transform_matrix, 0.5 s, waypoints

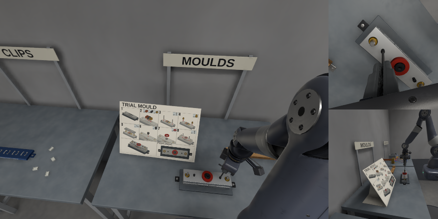R 374 -10 155, 1 3 -100, -93 36 0, 4. Base. Camera 21 173 796, 70 17 -69, 24 -97 0
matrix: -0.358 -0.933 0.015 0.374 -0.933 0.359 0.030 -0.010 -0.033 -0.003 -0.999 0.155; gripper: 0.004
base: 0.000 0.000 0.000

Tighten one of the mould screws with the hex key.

matrix: 0.637 -0.770 -0.015 0.376 -0.770 -0.638 0.021 -0.010 -0.026 -0.002 -1.000 0.154; gripper: 0.000
